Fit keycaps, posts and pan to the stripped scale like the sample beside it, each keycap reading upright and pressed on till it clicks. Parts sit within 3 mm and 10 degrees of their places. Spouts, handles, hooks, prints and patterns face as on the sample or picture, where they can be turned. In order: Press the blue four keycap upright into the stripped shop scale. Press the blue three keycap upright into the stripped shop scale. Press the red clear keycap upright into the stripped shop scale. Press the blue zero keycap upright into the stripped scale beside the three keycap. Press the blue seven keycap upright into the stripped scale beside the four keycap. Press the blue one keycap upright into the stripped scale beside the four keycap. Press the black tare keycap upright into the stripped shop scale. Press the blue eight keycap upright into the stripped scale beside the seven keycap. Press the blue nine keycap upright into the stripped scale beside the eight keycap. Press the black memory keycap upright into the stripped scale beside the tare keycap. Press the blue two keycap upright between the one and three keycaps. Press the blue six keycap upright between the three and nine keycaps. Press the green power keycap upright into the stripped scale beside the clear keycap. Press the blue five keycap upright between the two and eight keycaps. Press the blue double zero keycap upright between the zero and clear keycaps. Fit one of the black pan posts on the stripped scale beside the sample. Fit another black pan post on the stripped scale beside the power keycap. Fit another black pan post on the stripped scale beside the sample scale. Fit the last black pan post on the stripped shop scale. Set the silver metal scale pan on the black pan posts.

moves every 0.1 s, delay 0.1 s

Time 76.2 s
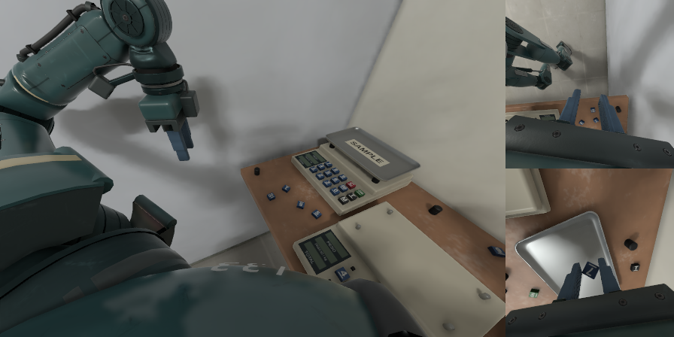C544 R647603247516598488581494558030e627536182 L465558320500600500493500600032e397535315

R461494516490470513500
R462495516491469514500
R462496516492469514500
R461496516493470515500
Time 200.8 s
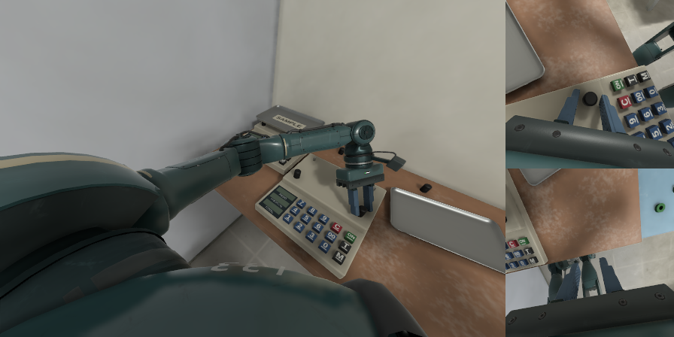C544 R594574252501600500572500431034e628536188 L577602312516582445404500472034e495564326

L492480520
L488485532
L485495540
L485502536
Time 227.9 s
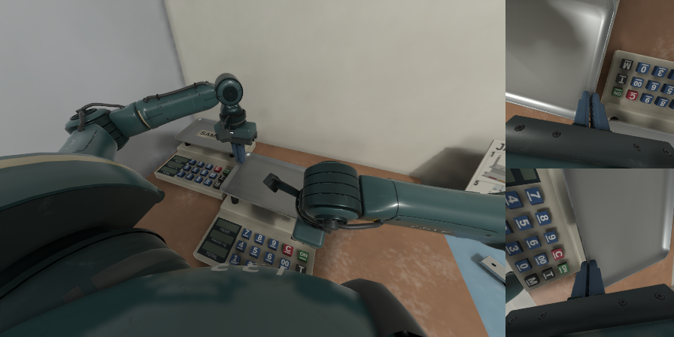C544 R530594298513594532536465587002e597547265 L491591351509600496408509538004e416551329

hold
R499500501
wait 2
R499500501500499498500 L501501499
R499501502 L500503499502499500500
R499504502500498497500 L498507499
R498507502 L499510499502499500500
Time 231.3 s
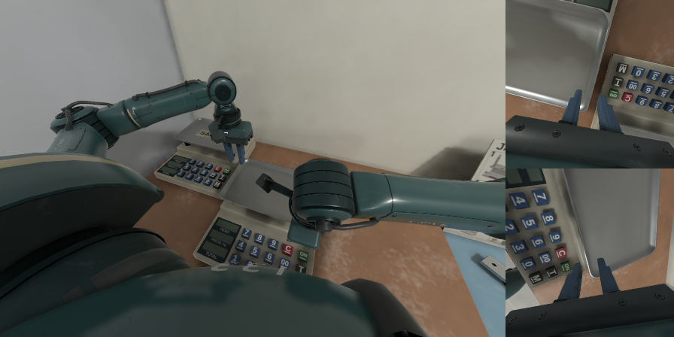C544 R527585294515593533533464587042e594537267 L487583346510599498408510537040e411548327

R488463482e491456500 L489463483
R490471485e492465498 L491471486
R494479491e495479498 L494479491
R497488495 L496488494
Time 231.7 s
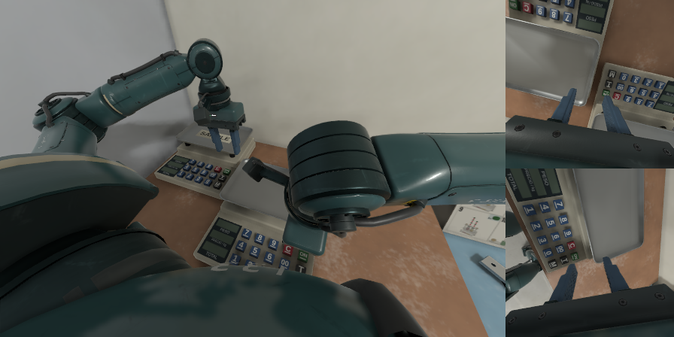C544 R524573289516593533533464587045e591521267 L483571341510600498408510537045e409544326

R498495498 L499495497
L500499500
R500500500 L500500500
hold
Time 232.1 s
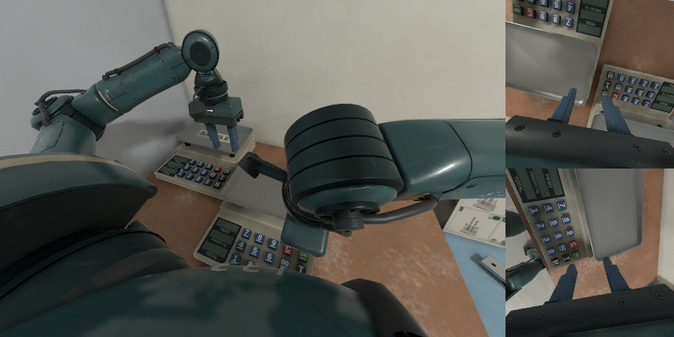C544 R523572288516593533533464587045e590520267 L483570340510600498408510537045e409543326

hold
hold
hold
hold
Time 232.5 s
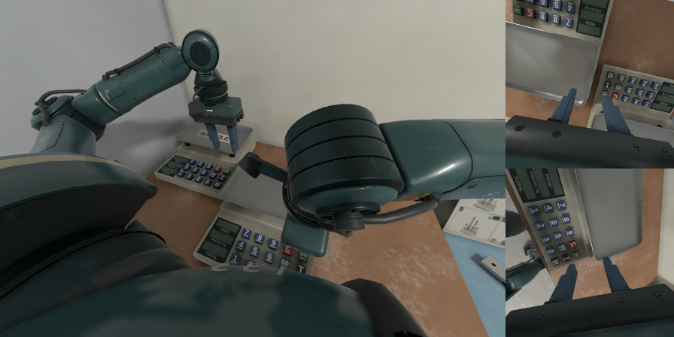C544 R523572288516593533533464587045e590520267 L483570340510600498408510537045e409544326

hold
hold
hold
hold
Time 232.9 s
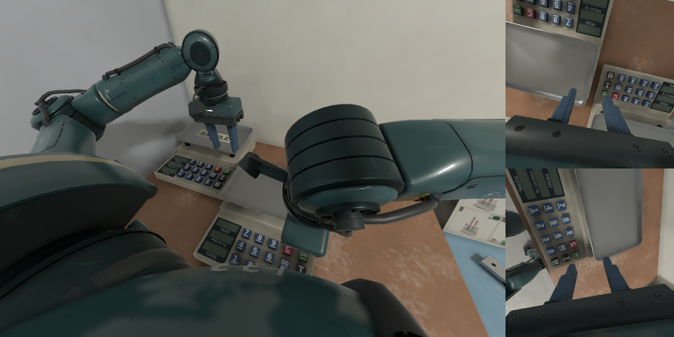C544 R523572288516593533533464587045e590520267 L483570340510600498408510537045e409544326

done
